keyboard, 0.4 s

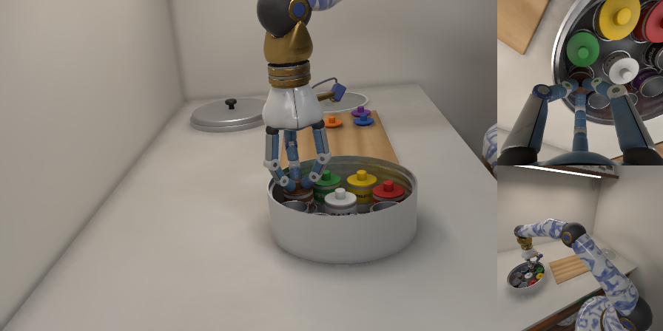R 41 323 742, 0 100 0, 8 0 -100, 10, tips 0 -12 146, 11 6 146, -12 8 147. Base. Camera 388, -4 37 93, 99 10 0

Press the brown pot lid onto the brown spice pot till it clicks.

> d1 r3 z6 thumb 0 -3 0 index 5 2 0 middle -4 2 -1
